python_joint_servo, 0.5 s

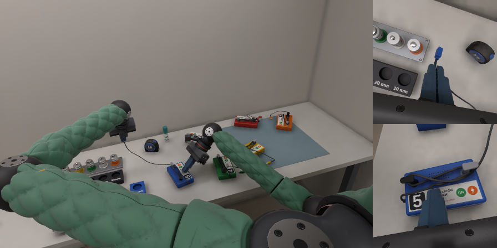R joints 34 -9 -27 77 50 -91 118, 793 244 43, -13 69 -71, 98 18 0, 0. L joints 91 55 -103 85 71 -59 -137, 950 483 176, 43 9 -90, 11 -99 -5, 1. Torso joints 733. Camera -66 406 845, 82 -18 -54, -26 -96 -8
right.servo_j([0.591, -0.152, -0.476, 1.342, 0.873, -1.587, 2.057])
right.gripper.move(0.000)
left.servo_j([1.587, 0.966, -1.800, 1.487, 1.238, -1.029, -2.394])
left.gripper.move(0.001)
torso.move(0.733)

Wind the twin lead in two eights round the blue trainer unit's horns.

right.servo_j([0.591, -0.152, -0.481, 1.329, 0.868, -1.585, 2.054])
left.servo_j([1.662, 1.111, -1.767, 1.701, 1.225, -1.155, -2.348])
left.gripper.move(0.000)
